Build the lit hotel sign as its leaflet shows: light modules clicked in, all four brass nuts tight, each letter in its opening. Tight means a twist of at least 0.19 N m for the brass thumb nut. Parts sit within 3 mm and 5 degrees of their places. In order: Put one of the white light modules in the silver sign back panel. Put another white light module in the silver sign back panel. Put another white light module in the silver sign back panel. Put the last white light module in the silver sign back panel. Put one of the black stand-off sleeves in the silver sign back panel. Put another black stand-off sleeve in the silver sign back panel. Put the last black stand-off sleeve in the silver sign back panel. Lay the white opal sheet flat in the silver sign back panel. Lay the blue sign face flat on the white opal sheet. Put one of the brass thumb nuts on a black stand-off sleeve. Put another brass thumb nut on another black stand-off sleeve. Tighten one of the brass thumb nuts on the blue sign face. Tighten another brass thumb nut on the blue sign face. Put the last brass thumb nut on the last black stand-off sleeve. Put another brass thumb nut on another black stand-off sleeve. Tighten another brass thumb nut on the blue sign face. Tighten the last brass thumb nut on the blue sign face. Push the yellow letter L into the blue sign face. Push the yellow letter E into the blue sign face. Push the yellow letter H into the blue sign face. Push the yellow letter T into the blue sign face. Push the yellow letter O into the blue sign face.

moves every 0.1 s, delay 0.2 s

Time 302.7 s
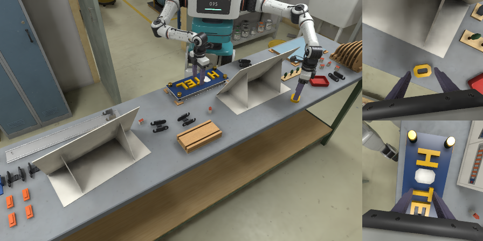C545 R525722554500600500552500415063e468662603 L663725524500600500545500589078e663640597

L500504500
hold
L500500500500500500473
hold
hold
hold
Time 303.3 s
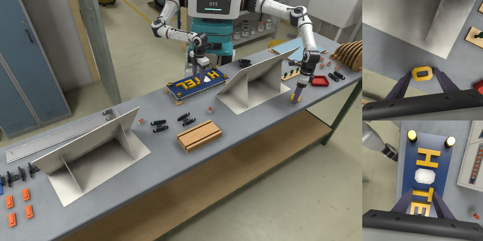C545 R525722554500600500552500415063e468662603 L663730524500600500545500589078e663643596

hold
hold
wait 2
R500501500500500500514 L500490500
R500501500500500500509 L500479500
L500468499e501483503
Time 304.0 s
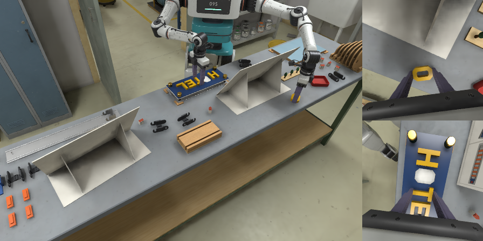C545 R525722554500600500552500415063e468662603 L663730524500600500545500589063e663643596

L499462499
L494455498499503500500
L489452497498506499500
L483452494496509498500
R500500500 L477453492495512498500
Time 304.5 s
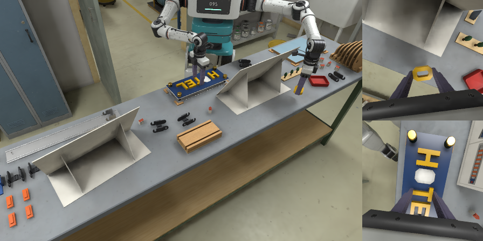C545 R525722554500600500552500415063e468662603 L662713524500600499546501589063e664634599

R500490500 L474453492494514498500
R498478501 L473453493493514498500
R493468508 L473454494492514497500
R485466518e479484505 L472455494492514496500e495479504
R473474532e461481515 L470456495493514495500
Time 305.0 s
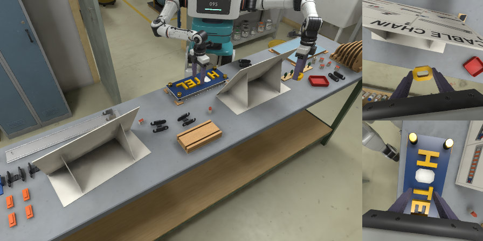C545 R525717554500600500552500415072e468660603 L650687520503599488565507576063e664624602

R463486543e451486524 L467457497493515495500
R462496545 L465460499493516495500
R467500540 L463462501493517495500
R474502532 L461469504495518494500
R481501523 L457476508497519493500
